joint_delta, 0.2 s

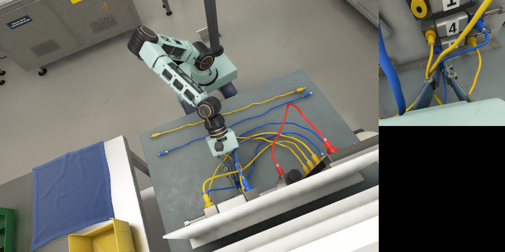R joints -95 -40 -93 112 -84 31 55, 629 -173 74, 76 -11 -64, -14 -99 1, 13. Torso joints 89. Camera 803 -270 934, -47 5 -88, 45 87 -19

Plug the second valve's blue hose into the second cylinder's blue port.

R482509493502491500524487
